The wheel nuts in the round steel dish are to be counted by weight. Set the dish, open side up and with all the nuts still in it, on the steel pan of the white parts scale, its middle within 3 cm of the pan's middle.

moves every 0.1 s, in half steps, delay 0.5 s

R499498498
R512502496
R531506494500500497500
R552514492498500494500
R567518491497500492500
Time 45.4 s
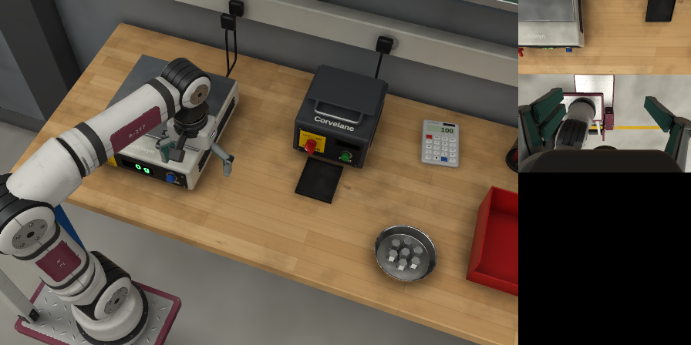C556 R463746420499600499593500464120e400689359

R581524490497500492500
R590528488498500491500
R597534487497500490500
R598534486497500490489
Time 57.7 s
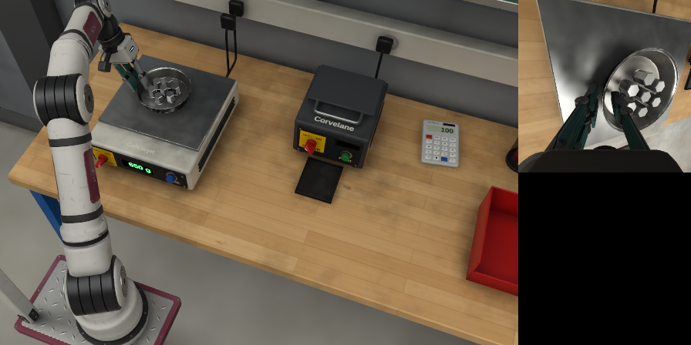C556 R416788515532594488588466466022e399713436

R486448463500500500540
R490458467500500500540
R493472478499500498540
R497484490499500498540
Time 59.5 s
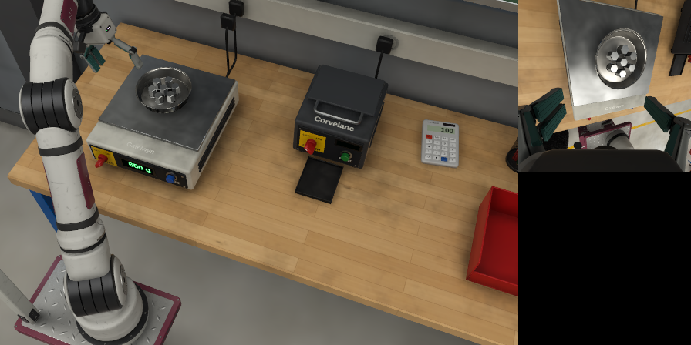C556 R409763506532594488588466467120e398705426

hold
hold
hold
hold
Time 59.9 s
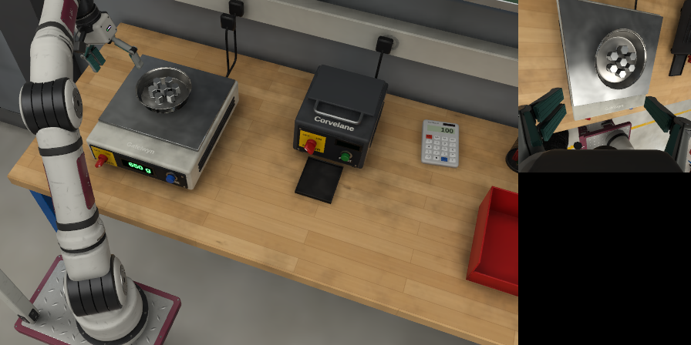C556 R409763506532594488588466467120e398705426

hold
hold
hold
hold
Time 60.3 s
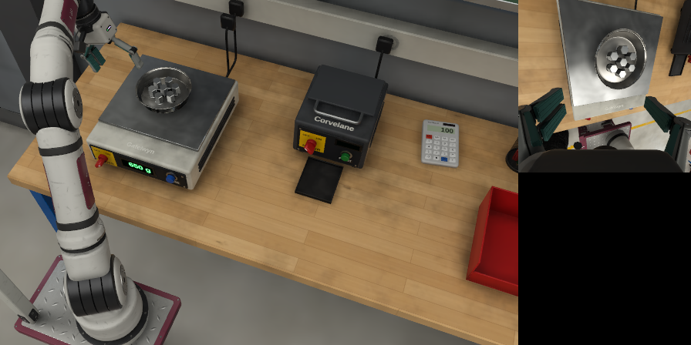C556 R409763506532594488588466467120e398705426

done
